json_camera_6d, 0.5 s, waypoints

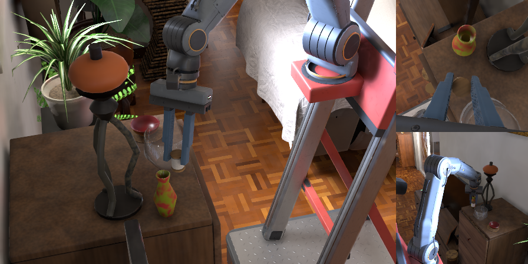R -49 55 1474, -8 94 33, -93 -19 32, 30. Camera 1014, -4 -80 -59
{"arm": {"position": [-0.049, 0.055, 1.474], "rotation": [-0.365, 0.282, -0.887, -0.927, -0.194, 0.320], "gripper": 0.030}}

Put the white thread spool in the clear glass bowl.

{"arm": {"position": [-0.050, 0.018, 1.449], "rotation": [-0.365, 0.285, -0.887, -0.928, -0.193, 0.319], "gripper": 0.027}}
